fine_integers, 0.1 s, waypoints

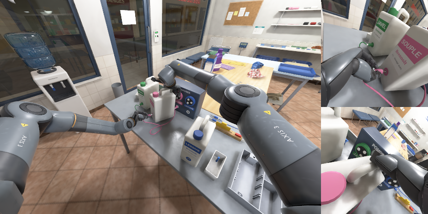R 751 -46 1061, 0 -1 -100, 86 -51 0, 0, tips 56 89 66, 27 87 126, 6 88 124, -16 89 120. L 690 127 932, 45 -73 -51, -83 -56 8, 4, tips 22 -33 124, 24 -57 124, 6 -50 119, -13 -40 66. Base. Camera 136 1 1476, 77 4 -63, 4 -100 0
75086,-4634,106124,27258,15479,-114,0,5572,8936,6613,2716,8655,12569,560,8754,12445,-1633,8850,12050,69017,12694,93177,21062,-10591,11337,446,2222,-3267,12429,2443,-5713,12365,560,-5012,11883,-1307,-3977,6618,0,0,0

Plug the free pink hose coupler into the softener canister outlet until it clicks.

74197,-2831,105115,27098,15795,-227,0,5525,8895,6754,2531,6957,12433,560,8727,12447,-1585,8873,12049,69578,11413,93145,21027,-10584,11347,0,2531,-6273,11196,2321,-3867,11528,560,-3984,11246,-1309,-4066,6753,-18,2,-7
